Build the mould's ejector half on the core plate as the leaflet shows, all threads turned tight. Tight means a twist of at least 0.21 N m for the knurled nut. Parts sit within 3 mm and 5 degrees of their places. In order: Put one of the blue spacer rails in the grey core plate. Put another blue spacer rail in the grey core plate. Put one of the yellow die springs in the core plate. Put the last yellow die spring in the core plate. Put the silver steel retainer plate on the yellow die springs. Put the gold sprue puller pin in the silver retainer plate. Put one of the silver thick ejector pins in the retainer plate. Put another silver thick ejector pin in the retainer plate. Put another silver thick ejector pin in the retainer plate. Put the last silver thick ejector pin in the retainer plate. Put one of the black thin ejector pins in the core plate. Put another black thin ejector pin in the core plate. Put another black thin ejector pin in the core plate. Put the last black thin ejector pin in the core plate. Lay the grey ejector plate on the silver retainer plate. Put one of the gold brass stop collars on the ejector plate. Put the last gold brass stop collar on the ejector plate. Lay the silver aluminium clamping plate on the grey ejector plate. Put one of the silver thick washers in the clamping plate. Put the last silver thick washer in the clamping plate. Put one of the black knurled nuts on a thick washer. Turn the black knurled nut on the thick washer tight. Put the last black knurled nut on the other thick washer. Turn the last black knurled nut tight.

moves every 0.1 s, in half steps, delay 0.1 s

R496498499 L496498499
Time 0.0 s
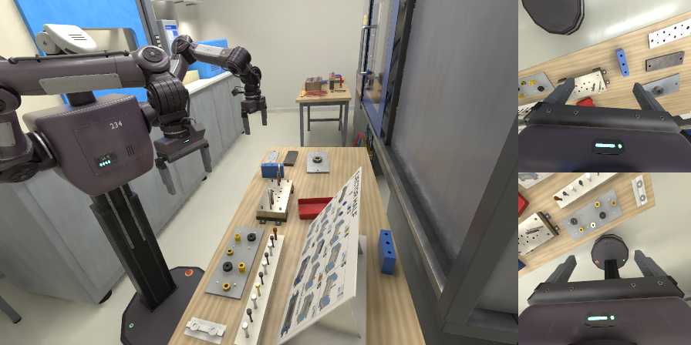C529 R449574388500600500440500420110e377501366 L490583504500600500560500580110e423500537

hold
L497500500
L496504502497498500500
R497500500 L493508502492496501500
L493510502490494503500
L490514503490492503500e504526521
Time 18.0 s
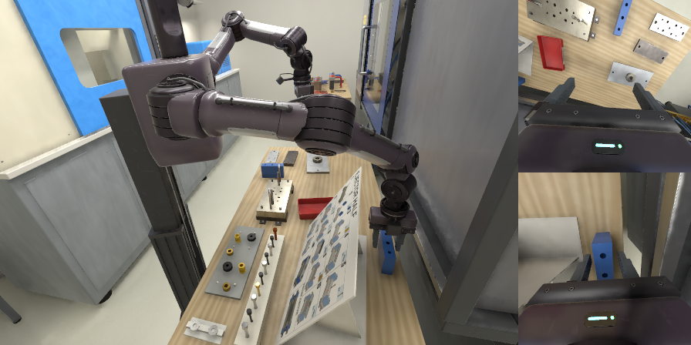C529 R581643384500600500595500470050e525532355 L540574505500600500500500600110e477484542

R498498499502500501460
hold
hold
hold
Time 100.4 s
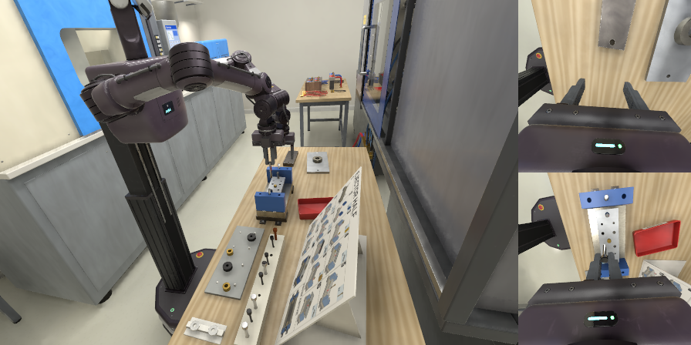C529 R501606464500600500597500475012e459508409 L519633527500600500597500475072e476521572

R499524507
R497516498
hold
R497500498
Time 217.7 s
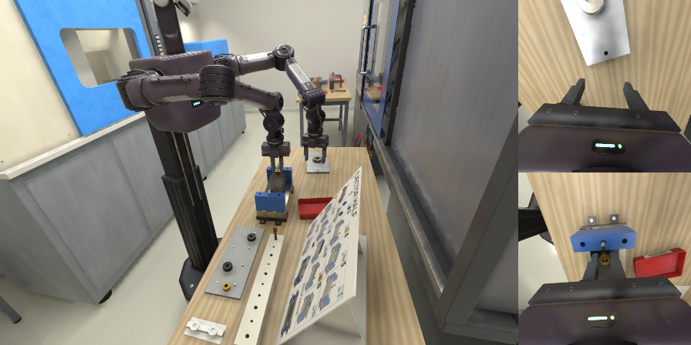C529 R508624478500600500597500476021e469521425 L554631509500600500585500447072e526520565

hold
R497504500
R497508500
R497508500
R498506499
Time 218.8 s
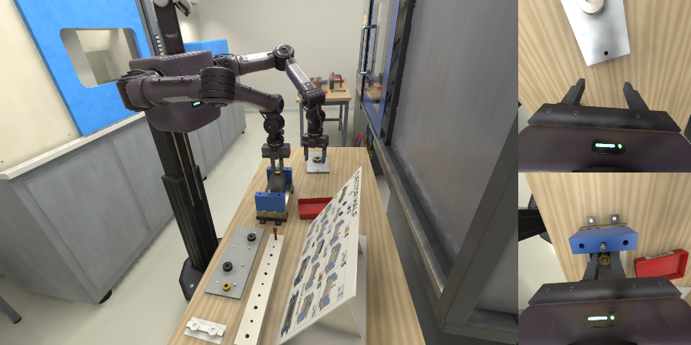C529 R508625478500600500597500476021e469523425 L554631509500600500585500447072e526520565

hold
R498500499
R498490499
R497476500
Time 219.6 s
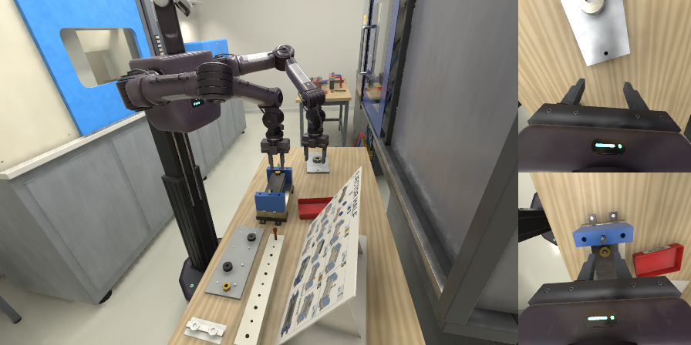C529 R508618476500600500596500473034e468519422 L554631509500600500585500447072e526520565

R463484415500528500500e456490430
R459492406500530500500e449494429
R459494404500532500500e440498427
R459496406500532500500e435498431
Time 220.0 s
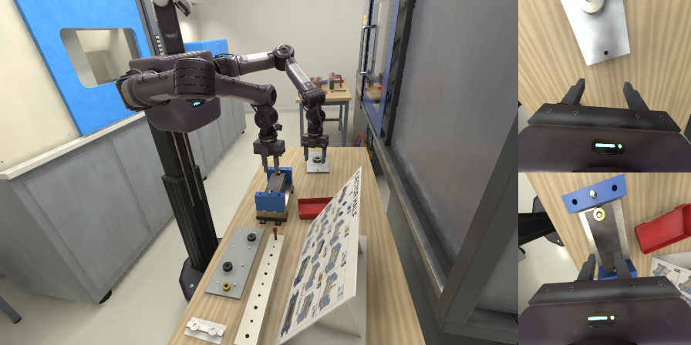C529 R501613459500600500589500455034e458515406 L554631508500600500585500447072e526520565

R458500405500530500500e433500439
R458504405500530500500e431502445
R459508406500532500500
R459516406499530502500
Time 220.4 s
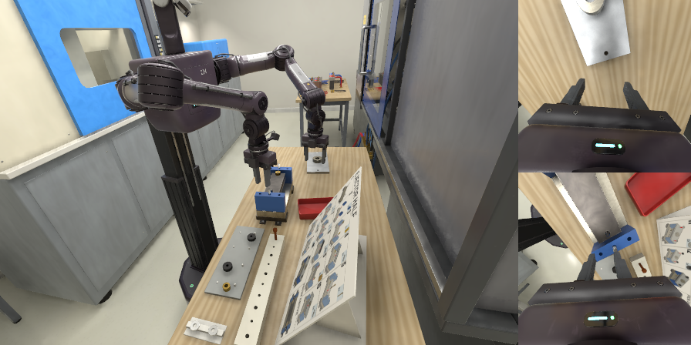C529 R492613438501600500576500435034e442514391 L554631509500600500585500447072e526520565

R461522408499530502500
R462524406500530500500
R461524408500530500500e436510475
R460526409500530500500e439508480
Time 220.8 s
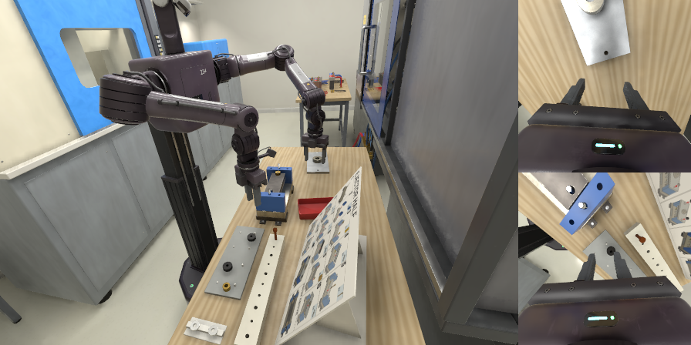C529 R484618417500600500558500419034e425518383 L554631508500600500585500447072e526520565

R463524409500530500500e446512485
R463524409500530500500e450512489
R460524409498530499500
R460524409497530500500
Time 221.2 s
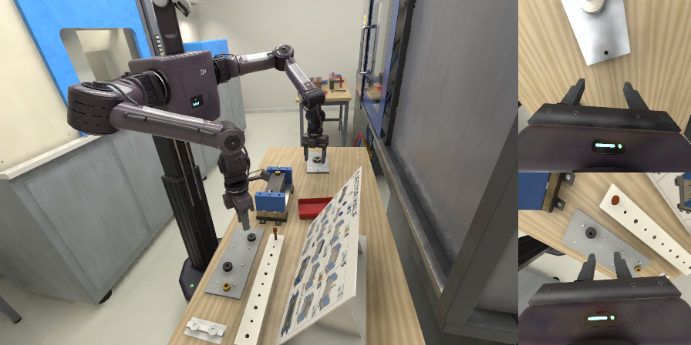C529 R475624396500600501537501407034e411520379 L554631508500600500585500447072e526520565

R463524409499530502500
R463524409500530500500
R463526417500528500500
R471530431498524499500e497508498
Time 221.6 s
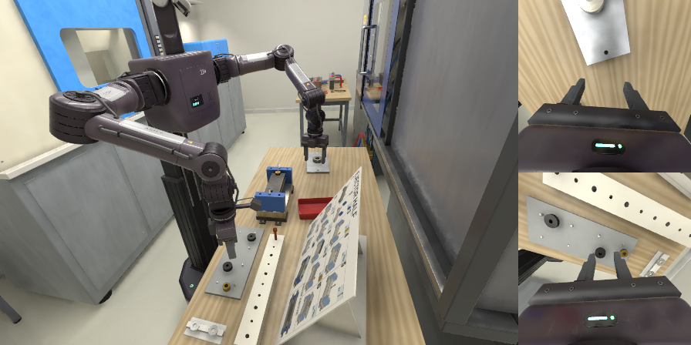C529 R467630375500600500515500401034e402523378 L554631508500600500585500447072e526520565

R479532453498516499500
R490532474500508500500
R495530491500504500500
R497520500
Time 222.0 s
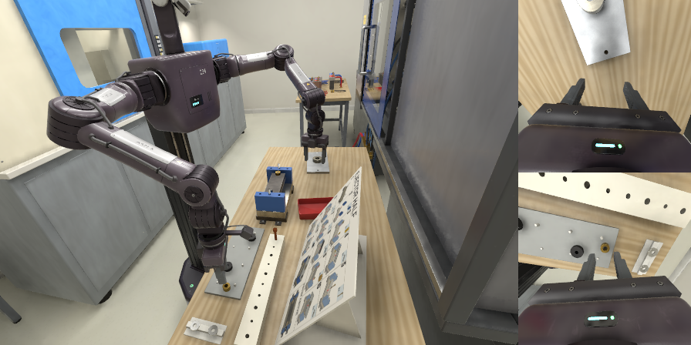C529 R462636364500600500502500400034e402525378 L553631508500600500585500447072e526520565

R498510503
hold
hold
R500498503
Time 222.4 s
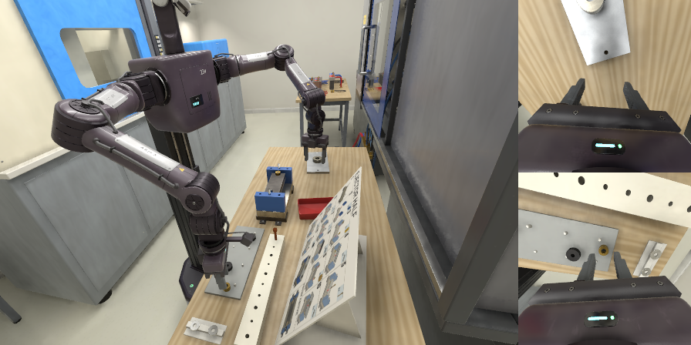C529 R462641363500600500501500400034e403527378 L553631508500600500585500447072e526520565

hold
R499502502
R498510503
R498520503
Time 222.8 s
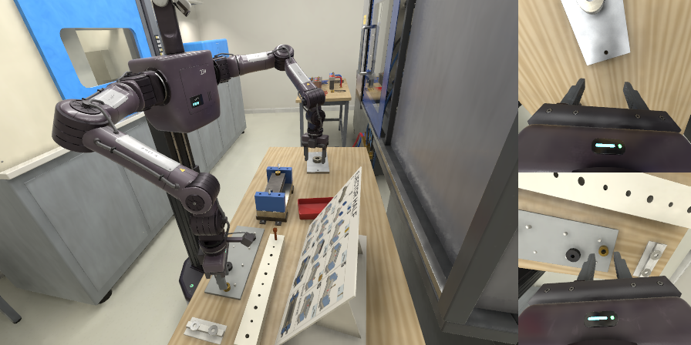C529 R462641363500600500501500400034e403527378 L554631508500600500585500447072e526520565

R499530502
R500530503
R498524503
R498512503
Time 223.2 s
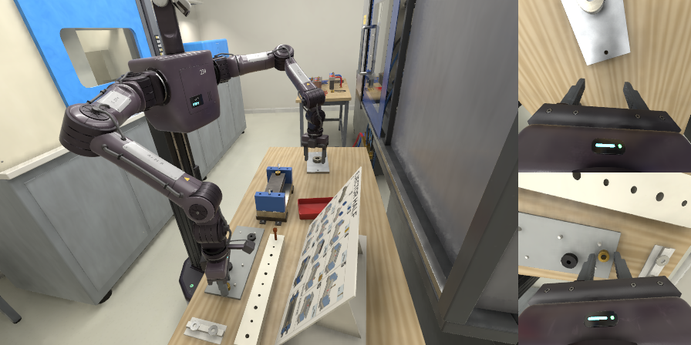C529 R462648363500600500501500400034e406530378 L554631508500600500585500447072e526520565

R499502502
hold
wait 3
R499498504
R501498506
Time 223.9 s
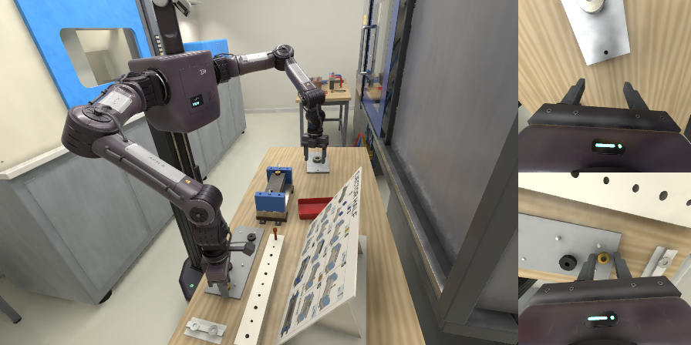C529 R462649363500600500501500400034e406531378 L554631508500600500585500447072e526520565

hold
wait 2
R499498502500500500466
hold
hold
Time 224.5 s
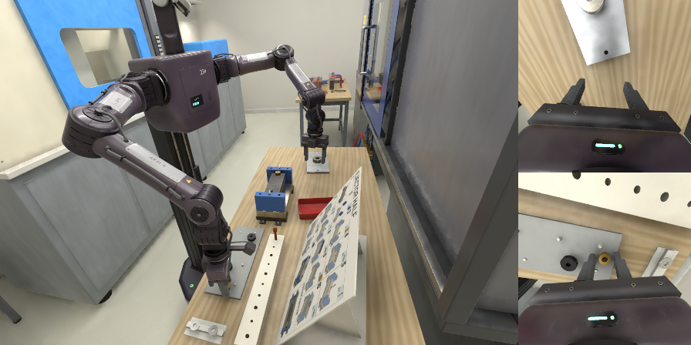C529 R462649363500600500501500400034e406531378 L554631508500600500585500447072e526520565

hold
hold
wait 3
R499484504
R501470508500498500500
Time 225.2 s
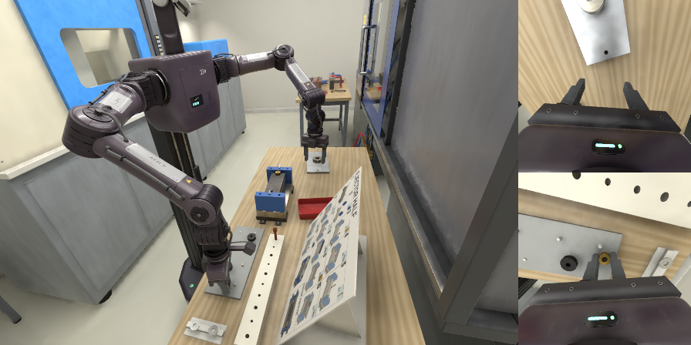C529 R462649363500600500501500400020e407531378 L554631508500600500585500447072e526520565

R510456523500490500500
R516448544499482502500
R529450564499472502500
R536458580500464500500
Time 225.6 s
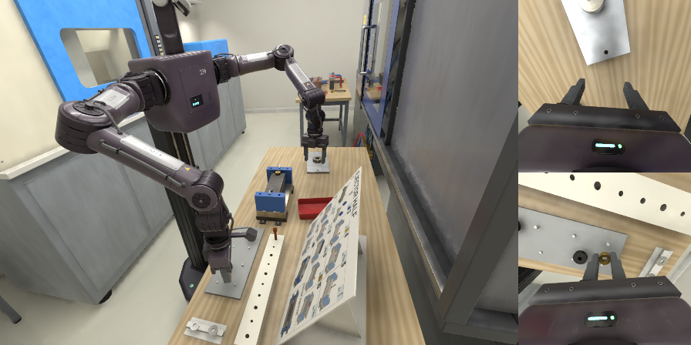C529 R464640368500600500509500400020e404527378 L553631508500600500585500447072e526520565

R538462587500460500500
R537462588500460500500e539484505
R537462588500462500500e548482507
R537462588500462500500e555480511
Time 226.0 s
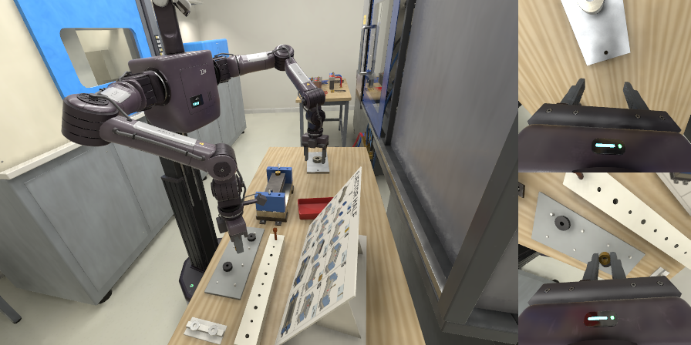C529 R473632386500600500537500407020e409524378 L554631508500600500585500447072e527520565

R537462588500460500500
R537464588502460501500
R538464587502460501500
R538462587501462498500
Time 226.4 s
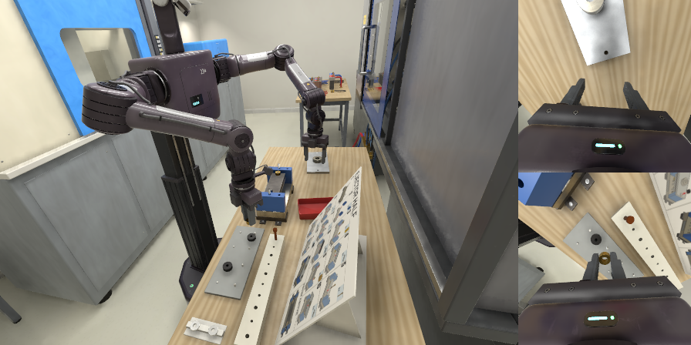C529 R482624406500600500563500423020e421520381 L554631508500600500585500447072e527520565

R538462587501462498500e568480531
R536464587500460500500e573474540
R539468590500460500500
R537476588500460500500
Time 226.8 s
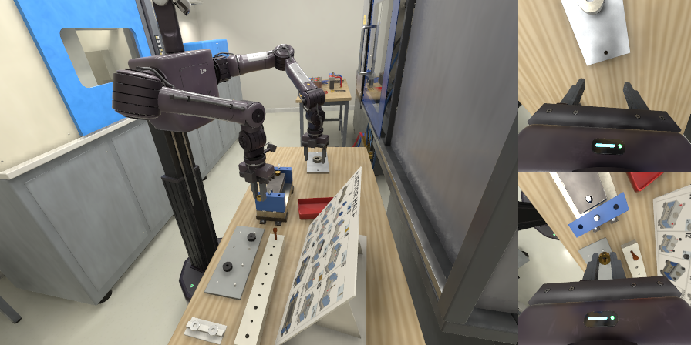C529 R491616425500600500584500446020e435515387 L554631508500600500585500447072e527520565

R535488579501464498500
R527504565503470500500
R518516542500482500500
R507524521500490500500
